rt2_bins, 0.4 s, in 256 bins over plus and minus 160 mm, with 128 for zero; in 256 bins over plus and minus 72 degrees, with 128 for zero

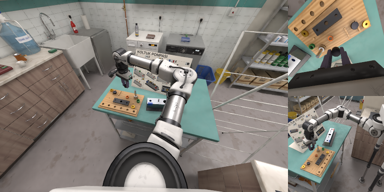R 769 146 991, 1 0 -100, 58 81 1, 26. Camera 248 2 1466, 66 1 -75, 2 -100 0

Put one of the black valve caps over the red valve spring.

0 109 61 153 128 128 143 255
